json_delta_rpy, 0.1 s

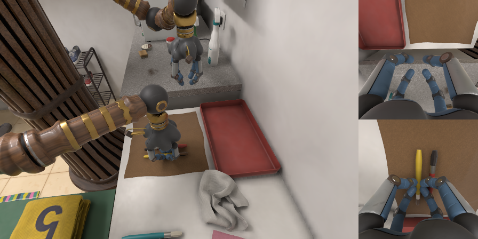R 639 -144 843, 0 0 -100, 36 93 0, 13, tips 0 -16 176, 16 4 176, 3 16 176, -16 -3 176. L 637 138 1010, 0 0 -100, -36 -93 0, 39, tips 0 30 179, 29 0 179, 0 -29 178, -30 0 179. Base. Camera 834 -444 1419, -26 62 -74, 94 33 -5

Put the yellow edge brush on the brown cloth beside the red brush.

{"right": {"grip": 0.00}}
